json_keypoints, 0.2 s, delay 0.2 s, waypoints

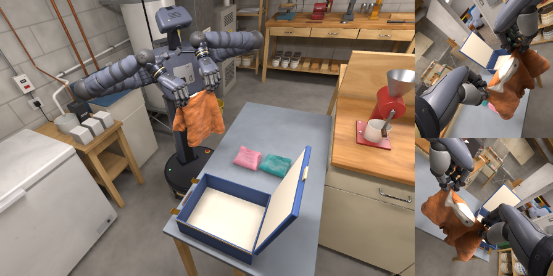R 488 -184 402, 13 6 -99, 84 52 14, 3, tips 16 39 123, 21 58 125, 4 56 125, -13 52 122, -28 53 109. L 463 -41 402, 14 -1 -99, -97 21 -14, 0, tips 16 -41 124, 21 -56 126, 4 -55 125, -13 -50 122, -28 -51 109. Base. Camera 1227 -475 854, -68 36 -64, 52 85 -9
{"right": {"points": [472.1, -191.0, 520.5, 478.3, -190.1, 400.1, 497.5, -178.3, 403.4], "thumb": [16.1, 39.3, 123.5], "index": [20.9, 57.7, 125.3], "middle": [3.7, 56.5, 125.4], "ring": [-12.6, 51.7, 121.9], "little": [-27.9, 53.4, 109.2]}, "left": {"points": [446.2, -40.0, 521.0, 453.4, -39.0, 400.8, 472.7, -43.3, 403.6], "thumb": [15.9, -40.9, 123.9], "index": [20.8, -56.4, 126.2], "middle": [3.5, -55.2, 125.1], "ring": [-12.7, -49.5, 121.9], "little": [-27.8, -51.0, 109.2]}, "base": [0.0, 0.0, 0.000]}

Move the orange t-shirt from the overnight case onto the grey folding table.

{"right": {"points": [471.1, -191.5, 521.0, 478.3, -190.0, 400.9, 495.1, -179.6, 403.7], "thumb": [16.4, 47.5, 120.8], "index": [20.5, 52.5, 123.7], "middle": [4.4, 54.5, 123.9], "ring": [-12.6, 51.9, 121.8], "little": [-27.6, 55.0, 109.2]}, "left": {"points": [445.4, -40.1, 520.8, 452.4, -39.2, 400.5, 472.6, -43.7, 403.5], "thumb": [15.7, -50.5, 120.5], "index": [20.3, -48.3, 123.4], "middle": [3.9, -53.6, 124.1], "ring": [-12.7, -49.8, 121.9], "little": [-27.7, -50.9, 109.2]}, "base": [0.0, 0.0, 0.233]}
